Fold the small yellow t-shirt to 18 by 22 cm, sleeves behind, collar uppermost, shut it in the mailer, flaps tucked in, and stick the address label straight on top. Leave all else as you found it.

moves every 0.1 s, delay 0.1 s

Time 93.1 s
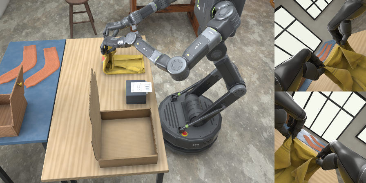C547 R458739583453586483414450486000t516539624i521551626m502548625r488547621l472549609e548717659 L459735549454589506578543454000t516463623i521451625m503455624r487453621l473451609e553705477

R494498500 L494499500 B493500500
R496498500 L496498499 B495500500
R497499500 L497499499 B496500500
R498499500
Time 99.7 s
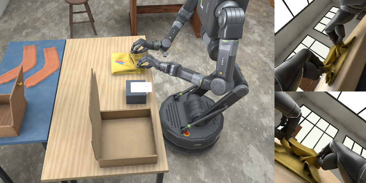C547 R498764583414547480454412488000t516540624i521552626m502548625r488547621l472549609e590739660 L507764550414550503543577453000t516463623i521451625m503455624r487453621l473451609e613739482

R503497501499500511500 L502498499499500511500
R503497500499500511500 L501498500499500511500
R503497501499500511500 L501499500499500510500
R503497501499500510500 L501498500499500509500
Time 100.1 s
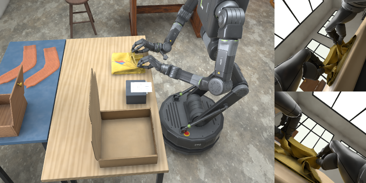C547 R500762584407531480470405490000t516540624i521552626m502548625r488547621l472549609e588740658 L508762550407536503530582452000t516463623i521451625m503455624r487453621l473451609e609738481

R502498501500500506500 L501499500500500506500
L500499500500500503500
L500499500
R500500500500500500500
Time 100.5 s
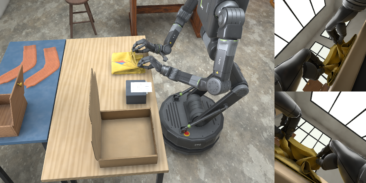C547 R500761584406526480476404490000t516540624i521552626m502548625r488547621l472549609e588740658 L508762550405530503525584451000t516463623i521451625m503455624r487453621l473451609e608738481

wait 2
Rt504534482i498478490m503492495r499501501l500501500 Lt504468484i497519490m502505497r500498500l499498500
Rt501517492i499492496m502501498r500504500l499507501 Lt502483493i499505497m501496499r500491501l499494501
Rt499496499i500509500m500511499r500515501l500516500 Lt500502500i500488501m500484502r500488501l499485501
Rt499488501i500511500m500512500r500516500l500514500 Lt499510501i499485501m500486501r500485500l501488500
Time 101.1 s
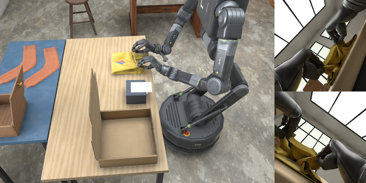C547 R500761584406526480476404490000t516541624i521554626m504551625r488550621l471553610e588740658 L508762550405530503525584451000t516461623i522449625m504451624r487448622l472447610e608738481

Rt499485501i500514499m501515500r500512500 Lt499513502i499484500m501484501l501491500
Rt499489501i500508499m501509501r500506500l501506500 Lt499509501i499492499m501492500r500493500l501493499
Rt500497500i500502499m500504500 Lt500503500i500498499m500496500r500497500
Rr500501500
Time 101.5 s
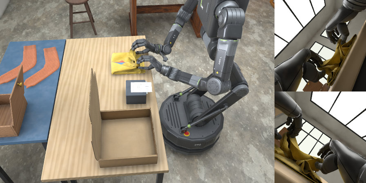C547 R500761584406526480476404490024t515527624i521567625m504566625r488565622l472567610e588740658 L508762550405530503525584451024t515472624i521434625m504434625r487435622l473434609e608738481

Rt500501500m500499500 Ll500499500
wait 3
R501499501 L501499500
R504499501 L503499500500500499500
R508498502500500499500 L507498499
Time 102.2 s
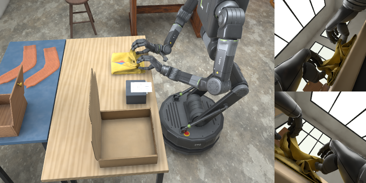C547 R501761584406526480476404490023t515528624i521566625m504565625r488566622l473568610e588740658 L508762550405530503525584451023t515472624i521434625m504434625r487434622l473432609e608738481

R513496502 L511496499500500498500
R517494503500500498500 L515494499
R519493503500500498500 L517493499500500498500
R519492504500500496500 L517492498501500496500
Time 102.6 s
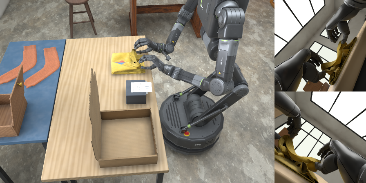C547 R507760585406528480473404490023t515528624i521566625m504565625r488566622l473568610e593739662 L513760549405533503527583451023t515472624i521434625m504434625r487434622l473432609e613737478

R520492504500500493500 L516491498501500493500
R520490504501500491500 L516490498501500490500
R519489504501500489500 L517489499501500489500e527497498
R518489505501500489500 L516488498501500489500
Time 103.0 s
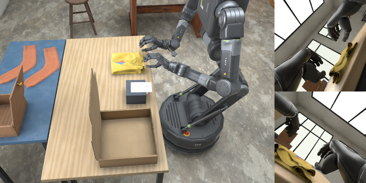C547 R515756587410538480464408489022t515528624i521566625m504565625r488566622l473568610e600737668 L521757549410543503536580452023t515472624i521434625m504434625r487434622l473432609e622735476

R518489505501500489500e513493515 L515488498501500489500
R515490504500500491500 L513489499500500491500
R511493502500500493500 L509492499500500494500
R506495501500500496500 L505495499500500496500
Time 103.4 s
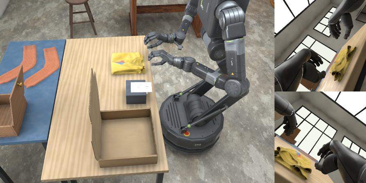C547 R523753588416551480450414488022t515528624i521566625m504565625r488566622l473568610e605735673 L527753548417555503547574453023t515472624i521434625m504434625r487434622l473432609e630734475

hold
L500499500
hold
hold
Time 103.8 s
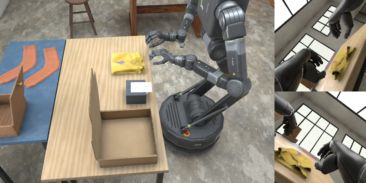C547 R524752589417553480449415488022t515528624i521566625m504565625r488566622l473568610e606735673 L528752548418557503549573453023t515472624i521434625m504434625r487434622l473432609e630733475

hold
hold
L498500500
R498501500 L498501500
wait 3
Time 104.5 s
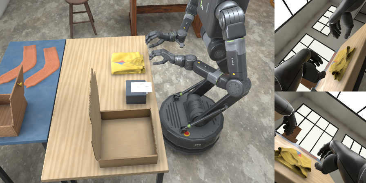C547 R524752589417553480449415488022t515528624i521566625m504565625r488566622l473568610e605735673 L528752548418557503549573453023t515472624i521434625m504434625r487434622l473432609e630734475

R499499500501500498500t500497500i500503500m500504500r500504500l500503500 L498500500501500498500t500504500i500496500m500496500r500496500l500496500
R498500500501499497500t500491500i500509500m500509500r500509500l500509500 L497500500502499497500t500509500i500491500m500490500r500490500l500490500
R497501500501499495500t500486500i500514500m500514500r500514500l500513500 L495500499502498495500t500514500i500486500m500486500r500485500l500486500
R496501500502499493500t500483500i500517500m500516500r500516500l500516499 L495501499503497493500t500517500i500483500m500484500r500484500l500484500
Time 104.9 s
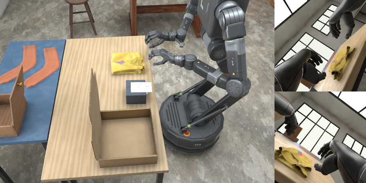C547 R523753589420556480445417487039t515520624i521574625m504574625r488575622l473577610e605735674 L527753548420560503552572455041t515481624i521425625m504425625r487424622l473422609e629734475

R495501499502499492500t500482500i500517500m500517500r500517500l500516498 L494501500503497492500t500518500i500483500m500483500r500484500l500487499
R495502499503499492500t500482500i500517500m500517500r500517500l500515496 L495502500503497492500t500518500i500483500m500483500r500483500l500488497
R496503499503499492500t500484500i500517500m500518500r500517500l500513495 L495503499503497492500t500518500i500486501m500482500r500484500l500489496
R496502500502499492500t500485499i500512500m500516500r500515499l499512494 L495503499504497492500t500515499i500486499m500485500r500486500l500489495
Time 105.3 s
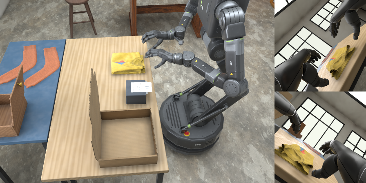C547 R522754588427566481437425483085t515497625i521598626m504597626r487597622l473597606e604734674 L526754547427569503562568461087t515504625i521402626m504403625r487403622l472405607e626735475

R496503500502499492500i500507499r500510499 L495503499504496492500r500491500l500492496
R496503500502499492500i500503499 L495504500503496492500l500495497
R496504500502499492500m500501500 L495504500503497492500l500498499
R496504500502499492500 L495504499503497493500
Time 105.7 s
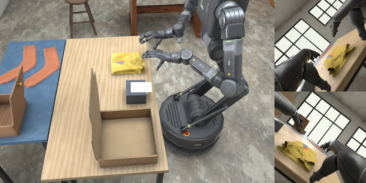C547 R521756588435574482429433480096t515488623i521605624m504607625r487607621l471605602e601734675 L524756547435576503571562467096t515512623i521395624m504394625r487394622l472397602e622736476

R496504499503499492500 L495504499503497492500
R496504499503499492500 L495505499503497492500l500499500
R496504499502499492500 L495505499504497492500
R496505500502499492500 L496506499504497492500
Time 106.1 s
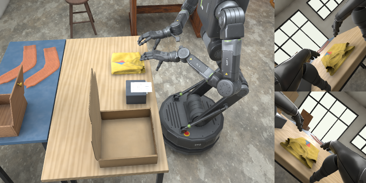C547 R520758588444581484422442477096t515488623i521605624m504607625r487607621l471605602e597733675 L523758547444583504579555473096t515512623i521394624m504394625r487394622l472396602e619736477

R496505500502499492500 L496505499503497492500
R496506500503499492500 L496505500503497492500
R496505499503499492500 L495505500503497493500
R497505499502499492500 L496506499503497493500
